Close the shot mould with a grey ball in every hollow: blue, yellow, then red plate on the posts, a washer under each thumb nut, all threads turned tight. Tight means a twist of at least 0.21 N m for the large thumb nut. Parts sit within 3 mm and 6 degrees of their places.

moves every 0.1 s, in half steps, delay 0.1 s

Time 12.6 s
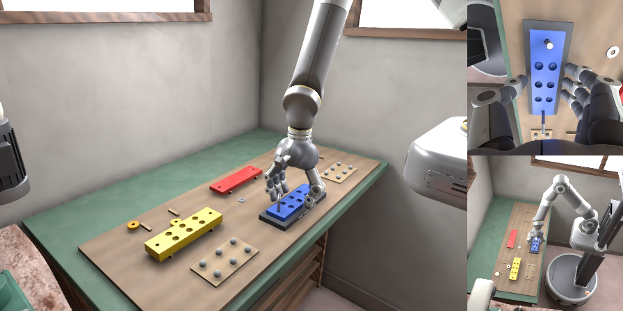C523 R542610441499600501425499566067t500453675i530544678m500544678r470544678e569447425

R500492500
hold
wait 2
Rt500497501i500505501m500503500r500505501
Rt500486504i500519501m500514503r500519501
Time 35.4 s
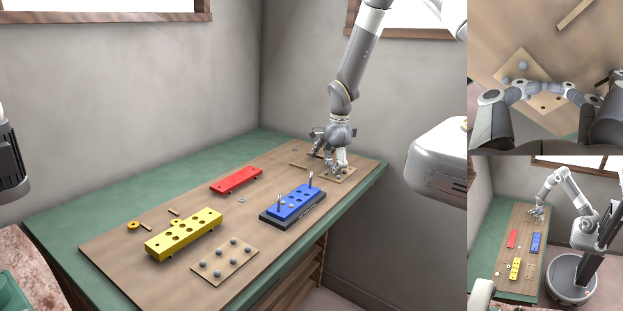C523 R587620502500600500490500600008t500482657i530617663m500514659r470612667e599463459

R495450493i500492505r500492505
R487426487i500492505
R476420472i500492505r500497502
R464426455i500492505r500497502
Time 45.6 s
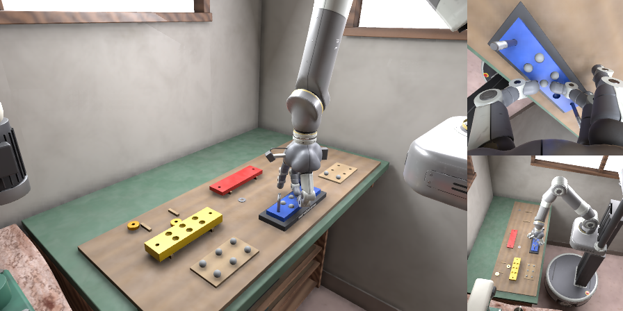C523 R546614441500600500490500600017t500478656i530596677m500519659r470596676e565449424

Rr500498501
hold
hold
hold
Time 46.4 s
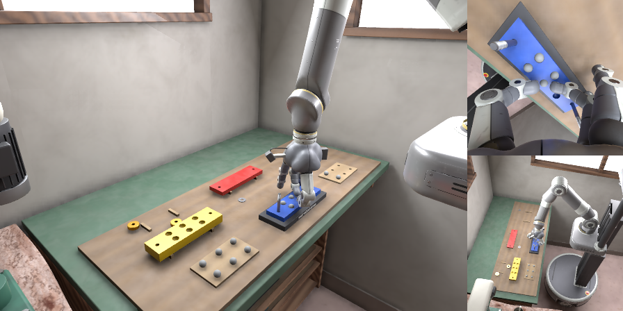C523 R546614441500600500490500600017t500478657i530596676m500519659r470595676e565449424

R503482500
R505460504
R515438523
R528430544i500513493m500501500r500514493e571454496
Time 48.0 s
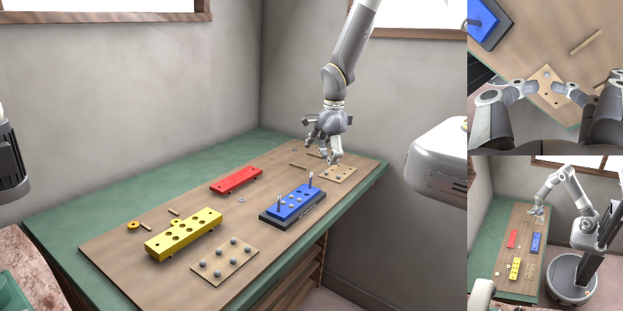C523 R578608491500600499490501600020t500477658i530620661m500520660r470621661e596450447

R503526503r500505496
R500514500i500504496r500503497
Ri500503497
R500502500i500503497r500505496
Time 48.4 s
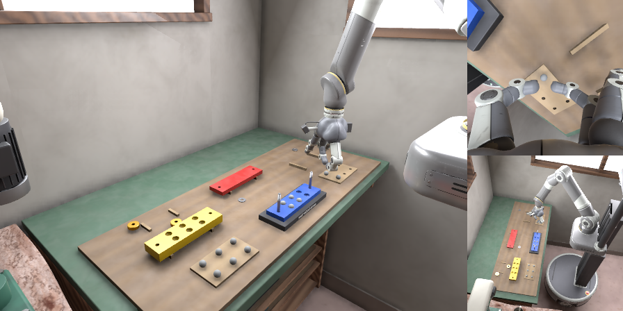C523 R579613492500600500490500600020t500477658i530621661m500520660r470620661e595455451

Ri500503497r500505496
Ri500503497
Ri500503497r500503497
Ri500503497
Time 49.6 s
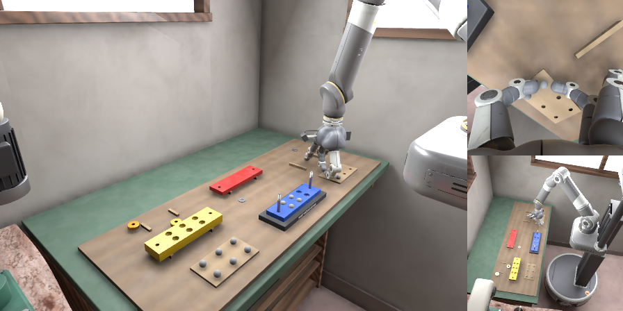C523 R579620492500600500490500600020t500477658i530619662m500520660r470625657e594460455

hold
R500502500t500504500m500496500
Rt500505500m500495500
hold
Rt500499500m500496500
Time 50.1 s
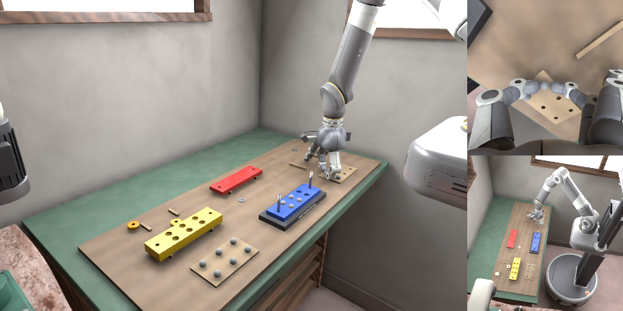C523 R579620492500600500491500600014t500480657i530619662m500517660r470625657e593461455

Rt500500499m500497499
Rt500504497i500503498m500491495r500495505
Rt500510495i500499501m500485491r500493506
Rt500511495i500495504m500484491r500493506
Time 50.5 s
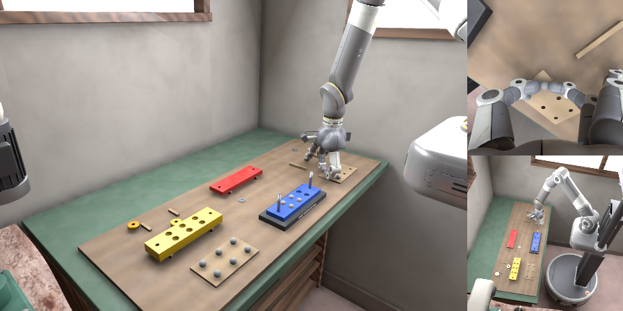C523 R579620492500600500490500600010t500480657i530620662m500514659r470623659e593461455

R500498500t500511495i500492506m500484492r500492506
R500490500t500511495i500492506r500492506
R498476499i500494504m500483491r500492506
R497446495i500494504r500492505
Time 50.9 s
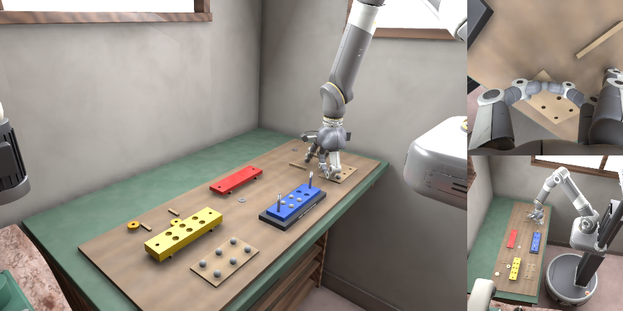C523 R579619492500600500490500600008t500482657i530612668m500514659r470613666e594459454

R490422490i500495503r500492505
R479414475i500495503r500493504
R466418459i500496502r500493504
R453436441i500496502
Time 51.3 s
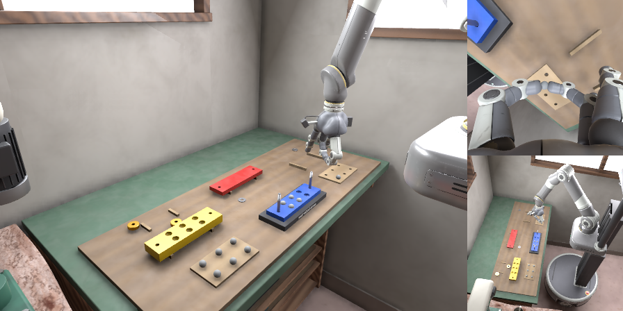C523 R577605489500600500490500600008t500482657i530606671m500514659r470605672e595449445

R445456429i500496502r500495502
R437478422i500495502
R434494420r500497501
R435508421i500496502r500496501
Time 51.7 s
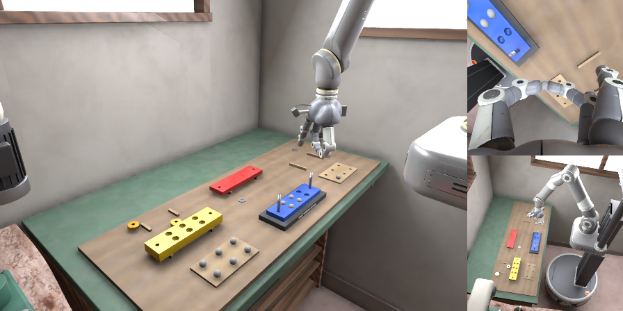C523 R565594475500600501491499600008t500482657i530601674m500514659r470598675e590440431

R439520424i500496502
R446544430
R455562445
R473568467
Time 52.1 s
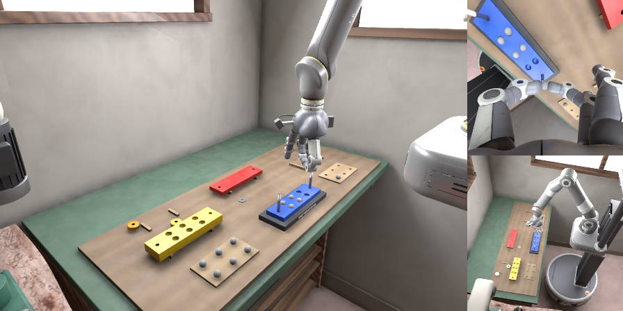C523 R552599458500600500491500600008t500482657i530596676m500514659r470594676e579441426

R489562485
R498542496
R500524500t500508496m500487493
R500512500t500503499m500495498
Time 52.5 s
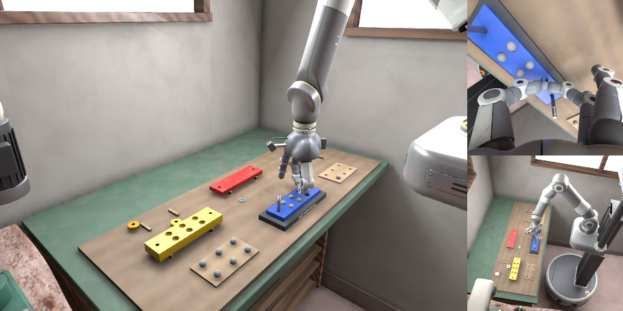C523 R548612453501600500490500600008t500482657i530595676m500514659r470594676e570450430

R500506500t500499500m500501500
Rt500498500m500502500
Rt500497499m500502499
Rt500496499m500503499
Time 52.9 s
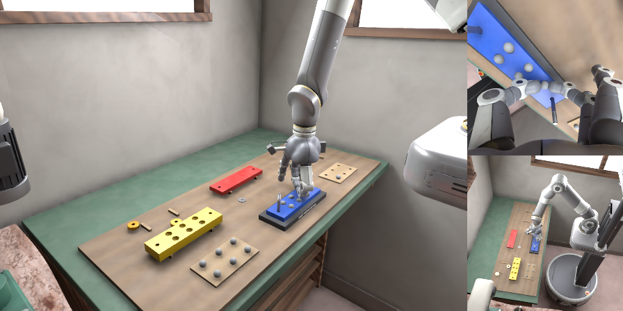C523 R548614453500600500490500600013t500480657i530595676m500516660r470594676e569451431

Ri500504498m500503500r500504498
Rt500499500i500511494r500511495
Rt500500501i500517490m500502501r500519490
R502498501i500519488r500517490
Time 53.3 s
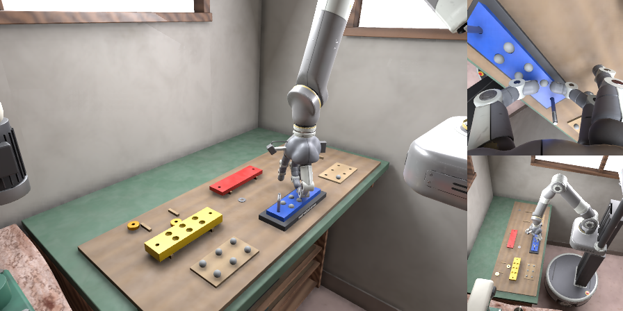C523 R548614453500600500490500600018t500477657i530599674m500519659r470598674e569451431

R502480501t500500501i500517488r500515490
R503458503i500512491m500501500r500512491
R517432514i500507494r500509493e552452478
R538422529i500504497r500506495
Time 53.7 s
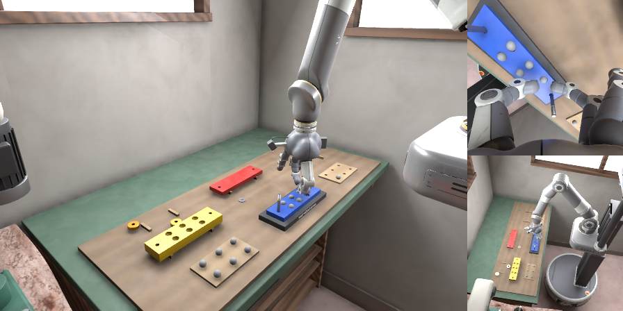C523 R548609454500600500490500600019t500477658i530620661m500520660r470618662e572447429

R562438548
R574466561i500501499
R583488569
R586500568
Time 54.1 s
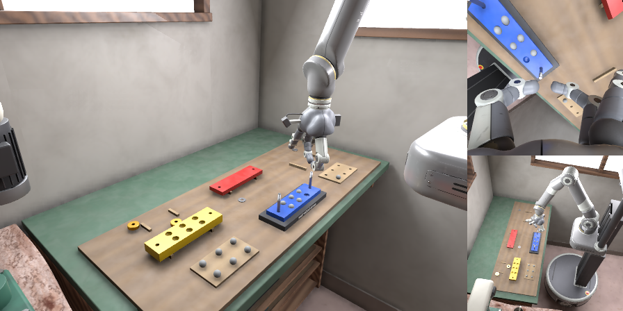C523 R562596465500600500490500600020t500477658i530623658m500520660r470624657e590439430

R586510568i500504496
R582522565i500505496
R570544557
R556560546i500503497
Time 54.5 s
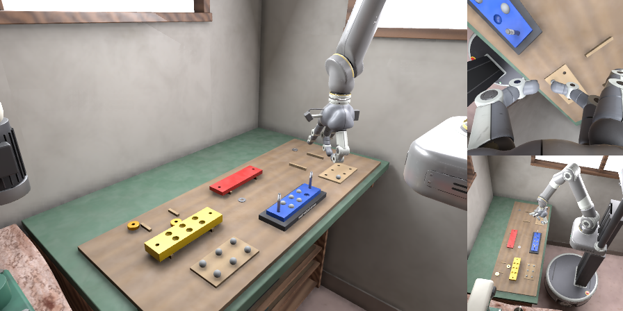C523 R581600480500600500490500600020t500477658i530623658m500520660r470624657e599444441

R534558528
R515548513
R503530503
R500516500
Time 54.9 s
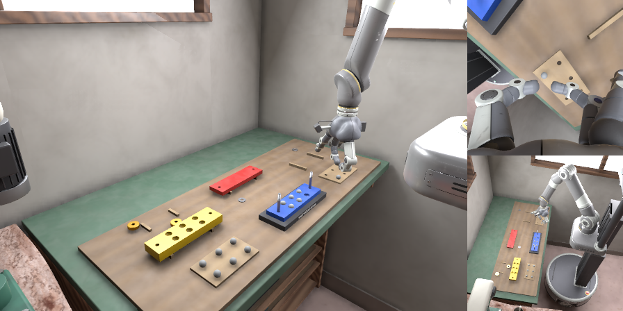C523 R587611485500600499490501600020t500477658i530625657m500520660r470624657e600451449

R500506500
hold
hold
R500510500
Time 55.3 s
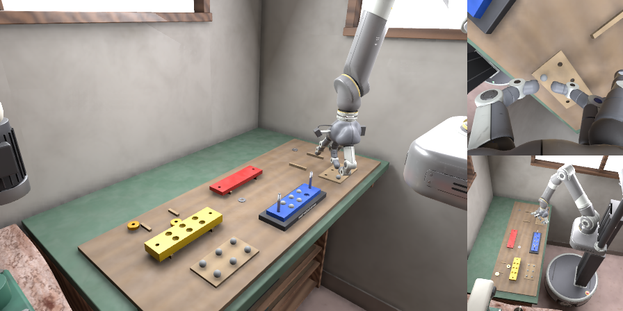C523 R587613485500600500490500600020t500477658i530625656m500520660r470624657e599452450

R500522500
R500528500
R500528500
R500522500
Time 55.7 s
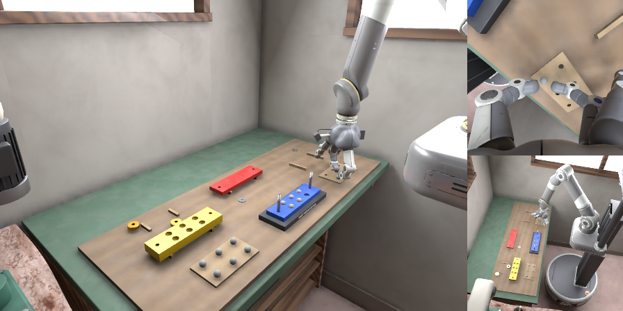C523 R587617485500600500491500600020t500477658i530625656m500520660r470624657e599455452

R500516500
hold
R500502497
Rt500505500m500496500
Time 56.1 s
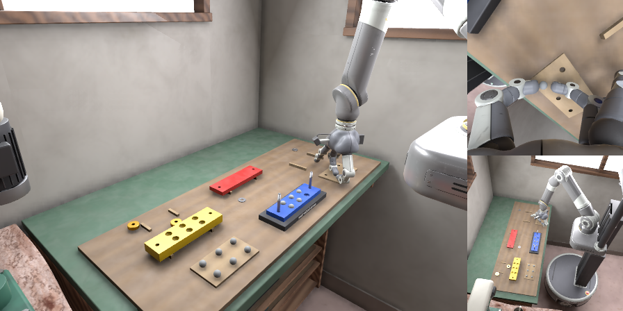C523 R587620485500600500490500600020t500477657i530625656m500520660r470624657e598458454

hold
Rm500496501
Rt500498501m500496501
Rm500496501
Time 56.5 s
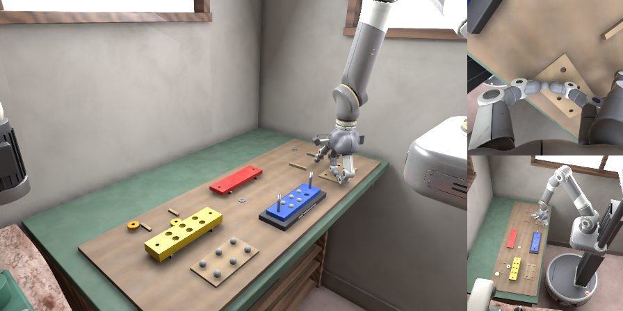C523 R587620485500600500490500600012t500481657i530625656m500517660r470624657e598458454

Rm500495500
Rt500502499i500499501m500497498r500500501
Rt500508497i500493506m500492495r500494505
Rt500512494m500486491r500493506
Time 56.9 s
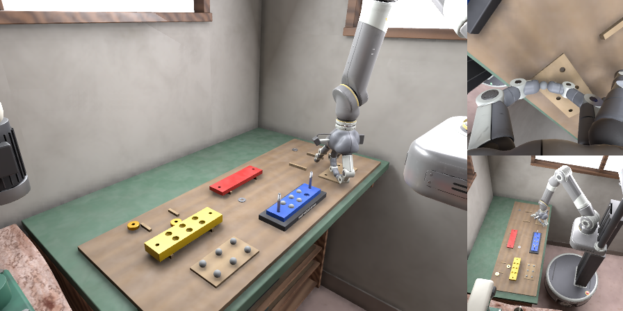C523 R587620485500600500490500600011t500479658i530625657m500514660r470625657e598458454

Rt500512494i500492506m500485491r500490508
R500496500t500512495i500492506m500483491r500493505
R501484498t500511495i500492506r500493505
R499460494i500492505r500494504
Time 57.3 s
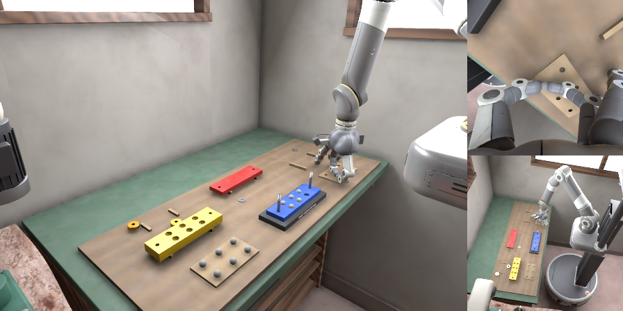C523 R587619485500600501490499600008t500482657i530615665m500514659r470613666e598456453

R495430491i500492505r500497502
R481414482i500492505
R465412466i500492505r500503498
R451428449i500492505
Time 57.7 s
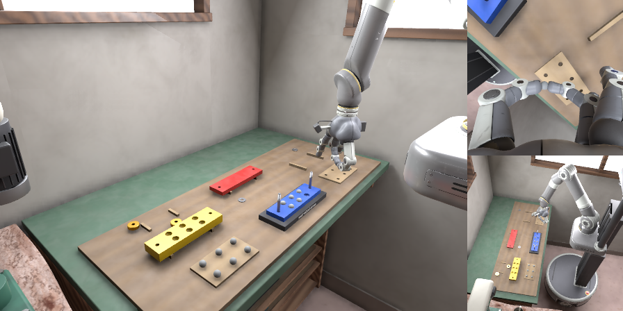C523 R584604482500600501490499600008t500482657i530605671m500514659r470604673e599443440

R438450436i500493504
R429470429
R424486425
R424496422
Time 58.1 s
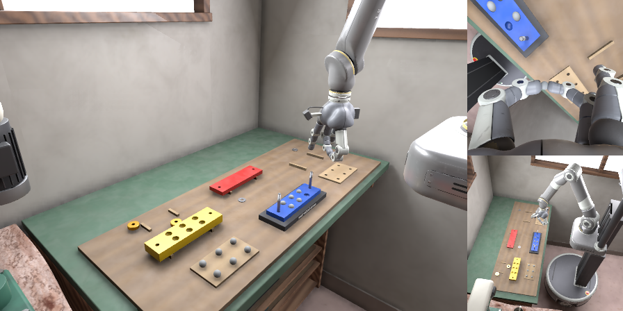C523 R573594470500600501491499600008t500482657i530598675m500514659r470604673e594437430

R425500421
R435520431
R451556449
R470578470
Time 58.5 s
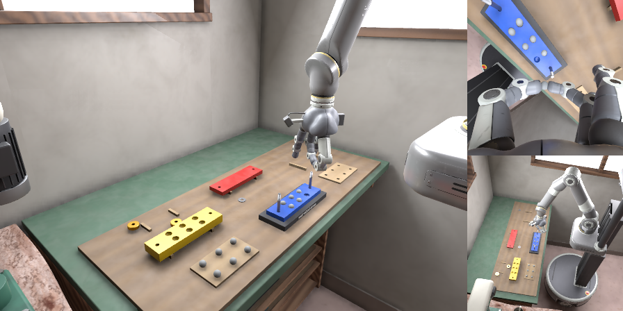C523 R557595453500600500491500600008t500482657i530597676m500514659r470604673e584437421

R486576489
R498558496
R503538500
R502520501t500506497m500491495r500502499
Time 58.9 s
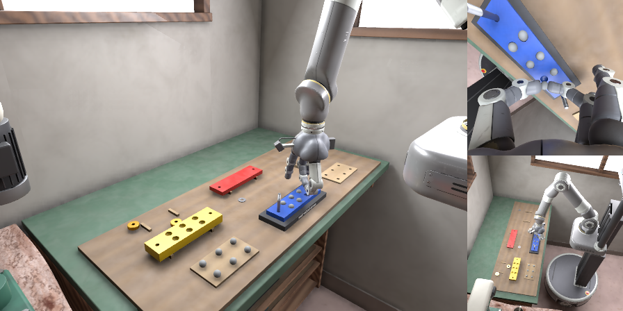C523 R553612449501600500490500600008t500482657i530597676m500514659r470604673e571449430

R500508500t500501500m500499500r500501500
R500504500t500498500m500501500
Rt500497500m500502500
Rt500496499m500503499
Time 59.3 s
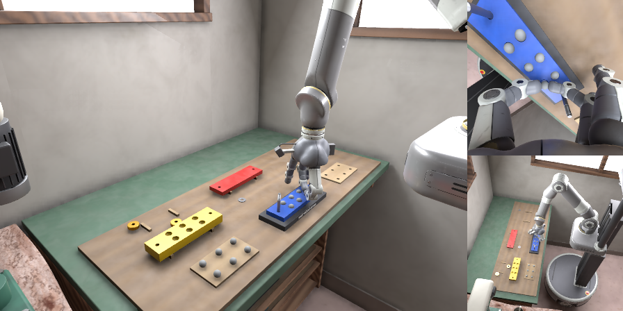C523 R553614449500600500490500600011t500481658i530597676m500516660r470604673e570450431

Rt500496499i500502499m500504499r500502499
Ri500505497r500504497
Rt500499500i500515491r500512492
Rt500500501i500520487m500501501r500514490
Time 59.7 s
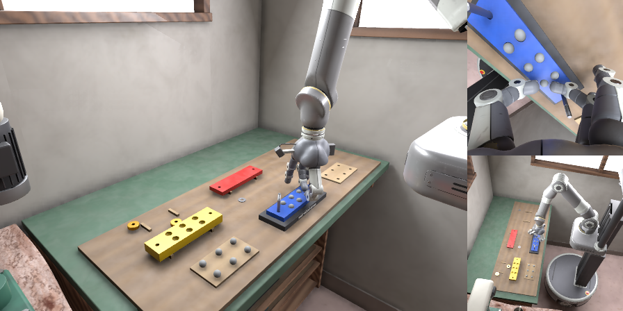C523 R553614449500600500490500600018t500477657i530599675m500519659r470605672e571450431

Rm500501501r500514489
R500492500i500513490
R500480500i500508493r500505496
R500460500i500506495r500505496
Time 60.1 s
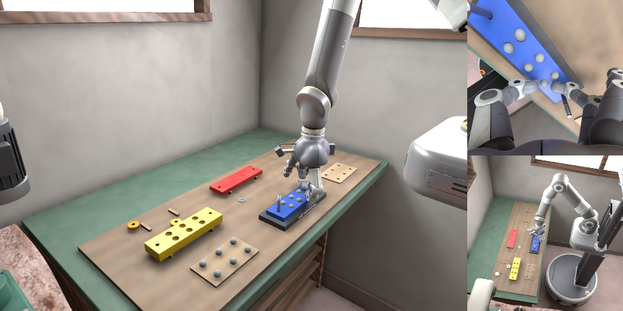C523 R553613449500600500490500600020t500477658i530620661m500520660r470618663e572448429

R501438498
R501428498r500504496e547450461
R500432500
R502448501r500502498
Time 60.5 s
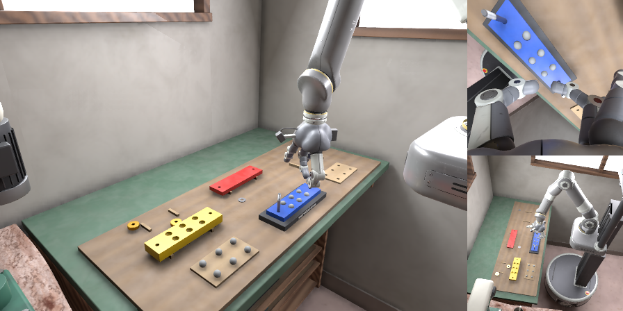C523 R553601449500600500490500600020t500477658i530624657m500520660r470623659e578440423

R500468500
R500484500
R499494502
hold
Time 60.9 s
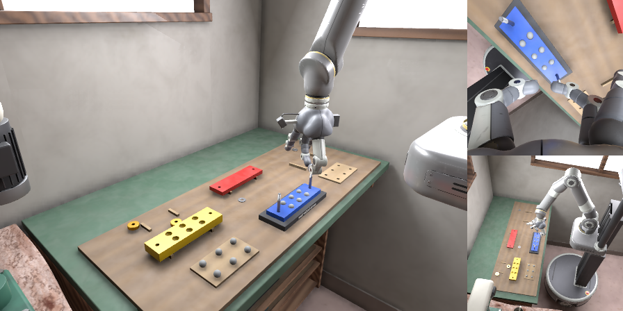C523 R553593449500600500490500600020t500477658i530624657m500520660r470625657e584435418

R500500500
hold
Rt500498503i500499501m500503503r500498502
Rt500483514i500491507m500518513r500490508
Rt500460521i500479515m500543520r500479515
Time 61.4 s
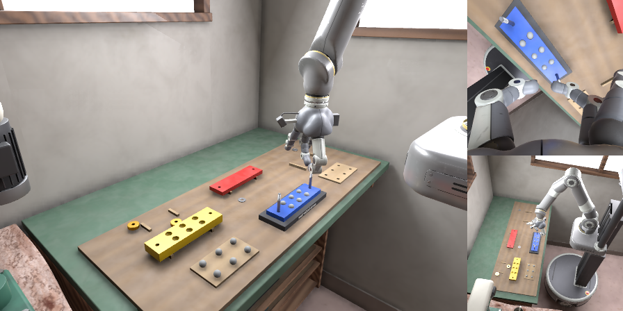C523 R553593449500600500490500600029t500473662i530622659m500525665r470622659e584435418

Rt500443516i500472518m500557515r500471518
Rt500449506i500475514m500550504r500475514
Rt500465498
Rt500482496m500513497
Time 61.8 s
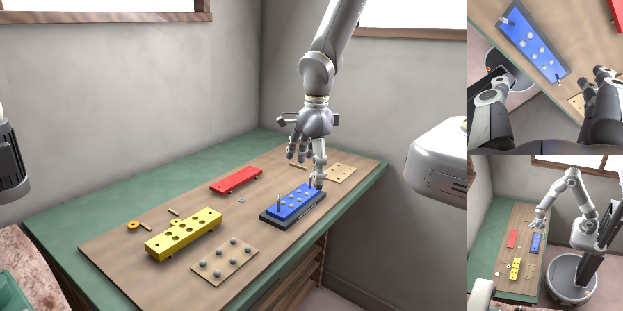C523 R553593449500600500490500600140t500419679i530595676m500583680r470594677e584435418

hold
hold
R482500490500498500500t500507499i500491500m500492500r500491500
R460500480500494500500t500511499i500488500m500488500r500488500
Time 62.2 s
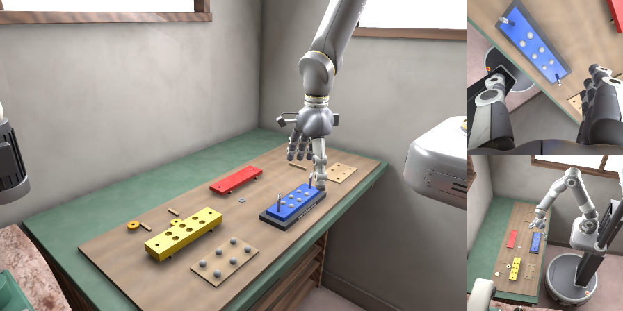C523 R552593449500600500490500600152t500408676i530591678m500590678r470590678e584435418

R431500467500488500500t500510499i500489499m500489499r500490499
R413500457500482500500t500508499i500489499m500490499r500490499
R404500452500476500500t500507500i500488500m500489500r500489500
R403500451500474500500t500508500i500487500m500488500r500488500
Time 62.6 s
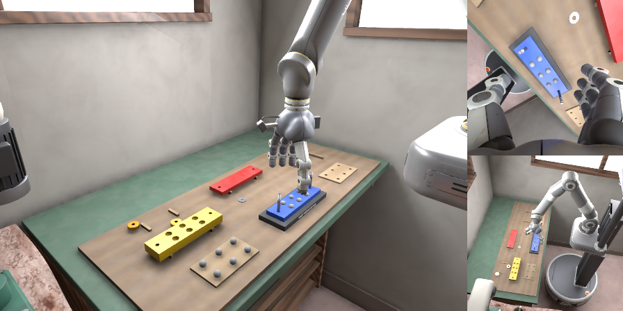C523 R536593441500600500479500598130t500421676i530574678m500574678r470574678e577437415

R403500451500472500500t500507500i500487500m500488500r500488500
R403500451502470501500t500507499i500488500m500488500r500489500
R404500452500470503500t500508499i500487500m500488500r500488500
R404500452499470502500t500509499i500487500m500488500r500488500
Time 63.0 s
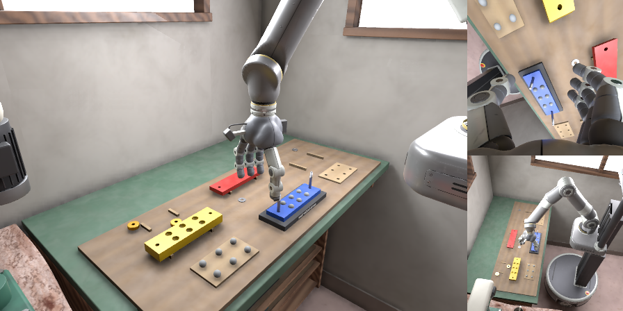C523 R515593430500600501458500591107t500429676i530559678m500559678r470560678e567441410

R403500454500470500500t500510500i500488500m500488500r500488500
R402500453500470500500t500510500i500495500m500495500r500490500
R403502451499472502500t500511500i500496500m500495500r500495500
R406506454500474503500t500511500m500496500r500497500
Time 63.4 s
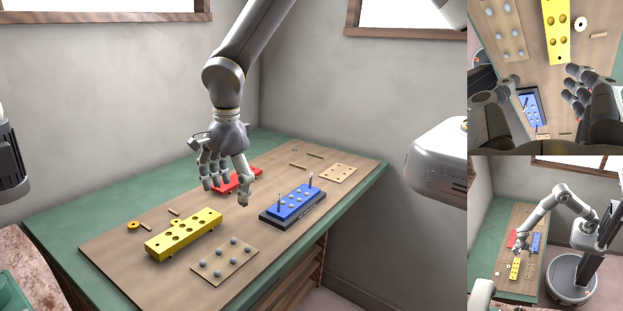C523 R491593418501600500437501578083t500441676i530547678m500548678r470546678e554450406

R410512455500478503500t500511500
R415518456500482500500t500503500i500498500m500498500r500497500
R437522469500486500500t500512499i500492499m500492499r500492499
R463524482500492503500t500502500i500499500m500499500r500499500e476532501
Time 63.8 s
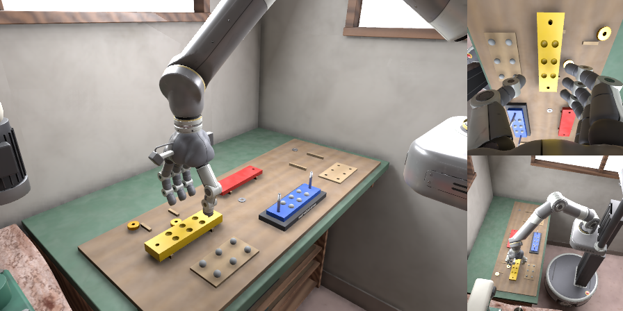C523 R473597409501600500426501567069t500450676i530543678m500543678r470543678e544460403

R485518493500496503500t500514498i500495499m500495499r500495499
R496510499t500499500i500504500m500504500r500504500
R500506500
R500504500i500504501m500504501
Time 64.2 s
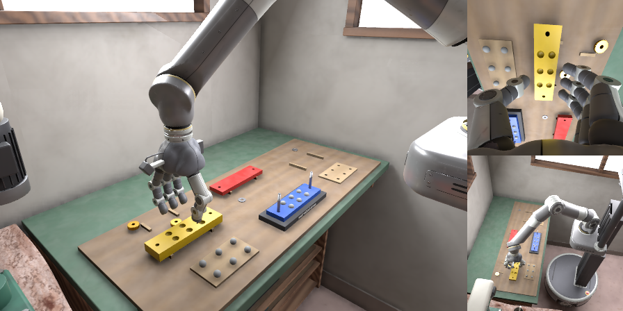C523 R471600408500600500425500566062t500457675i530542677m500542677r470542678e542463403

Rt500498501
hold
hold
R502516501
R502536501
